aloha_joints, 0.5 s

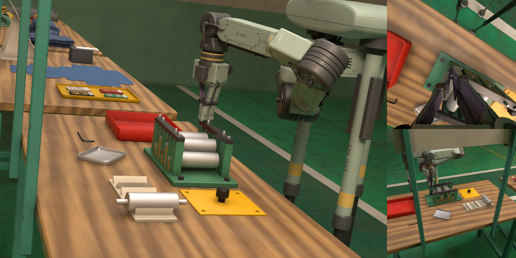R joints -70 111 60 136 54 94 81, 498 -35 130, 0 0 -100, -42 91 0, 6. Torso joints 618. Base. Camera 1219 1562 474, -39 -90 -22, -92 37 13
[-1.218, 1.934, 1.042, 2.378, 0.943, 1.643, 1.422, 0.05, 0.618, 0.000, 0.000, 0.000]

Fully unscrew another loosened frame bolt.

[-1.230, 1.947, 1.043, 2.378, 0.939, 1.633, 0.305, 0.06, 0.617, 0.000, 0.000, 0.000]
